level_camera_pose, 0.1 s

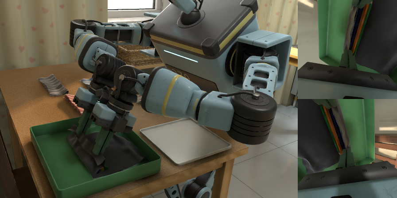R -181 451 780, -39 89 -25, -76 -46 -45, 2. L -113 451 679, -39 89 -25, 76 46 46, 2. Base. Camera 506, 2 40 92, 100 -5 0
R455613445461589475424454455002 L472613420461589475576546546002 B500500500

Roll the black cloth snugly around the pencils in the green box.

R456614445457586472426448456000 L473614420457586472573551544000
